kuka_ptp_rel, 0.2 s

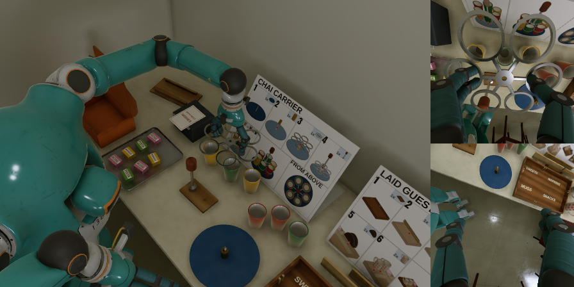R joints 0 122 34 141 -63 57 -96, 306 -206 1109, 33 26 -91, 90 -38 22, 126, tips 0 -75 146, 12 74 147, -12 74 147. L joints 54 68 -35 104 -99 101 7, 442 321 940, 0 -2 -100, 81 -59 1, 80, tips 0 51 146, 12 -47 147, -12 -46 147. Torso joints 482. Base. Camera 476 -507 1894, -6 64 -76, 99 11 1

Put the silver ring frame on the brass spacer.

R: PTP_REL {A1 0.27, A2 -0.21, A3 0.09, A4 0.09, A5 0.00, A6 0.27, A7 0.13}
L: PTP_REL {A1 4.77, A2 -4.95, A3 -5.81, A4 0.06, A5 -1.55, A6 -0.91, A7 5.28}
L: GRIP(64.8)
